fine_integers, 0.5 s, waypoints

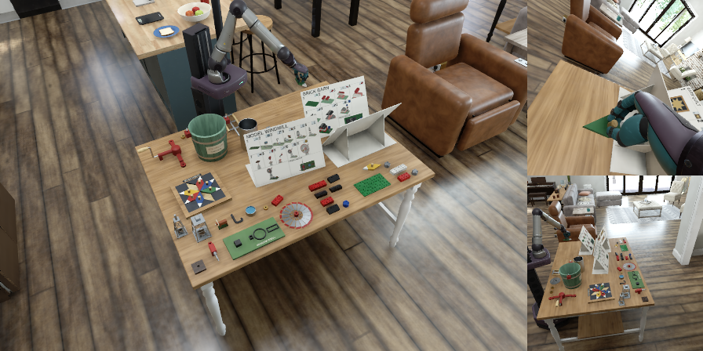R 440 339 224, -2 1 -100, 65 76 0, 6, tips 15 36 125, 24 58 125, 7 56 126, -10 40 63, -21 39 57. Base. Camera 1702 -1330 1556, -49 49 -72, 75 66 -5
44027,33864,22379,-10816,-29286,-99,639,1522,3590,12452,2352,5811,12527,673,5647,12573,-1023,4036,6325,-2133,3921,5739,0,0,0

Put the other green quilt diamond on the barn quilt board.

48346,12739,24467,-18923,-24368,-117,0,1465,4024,12322,2393,5667,12554,653,5278,12457,-1032,4050,6297,-2098,3919,5737,-16,-12,1
